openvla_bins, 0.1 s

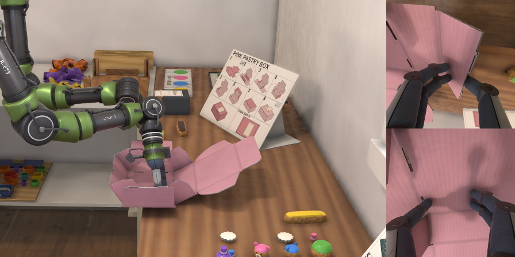R -97 182 1786, 12 92 38, -5 -38 92, 69, tips 0 -43 146, 12 43 147, -12 43 147. L -127 69 2028, 35 90 24, 0 -26 97, 3, tips 0 12 144, 12 -10 144, -12 -4 146. Base. Camera 1690, 3 -93 -36

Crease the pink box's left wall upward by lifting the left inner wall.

128 128 128 128 128 128 169 128 128 128 128 128 128 128 128 128 128 130 120 124 130 130 0 128 128 128 128 128 128 128 128 128 128 128 128
